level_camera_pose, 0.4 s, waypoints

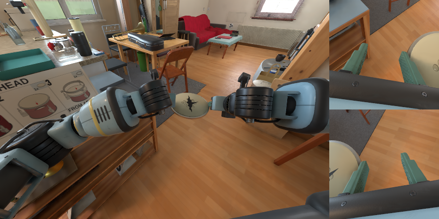R 229 312 353, 10 67 73, 99 -1 -13, 60. L -15 313 379, 4 67 74, 100 2 -6, 59. Base. Head -8 44. Camera 455, 0 69 72, 100 0 0
R557578338510567573599499487060 L496578345504567574600502494059 B500500500 E500500

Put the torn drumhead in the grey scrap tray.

R555578338507567574599501490062 L499578344507568573600500491062 B521476528 E499500
